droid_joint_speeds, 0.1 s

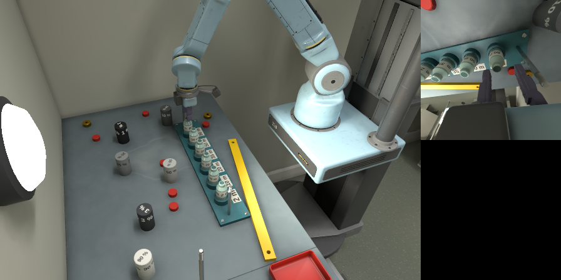R joints 21 34 4 121 -11 29 -21, 474 -127 101, 1 1 -100, 0 -100 -1, 38. Torso joints 502. Camera 710 698 736, -27 -71 -65, -94 35 0

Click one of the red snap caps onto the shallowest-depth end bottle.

[0.05, -0.26, 0.06, -0.35, -0.15, 0.62, -0.27, 0.48, -0.001]
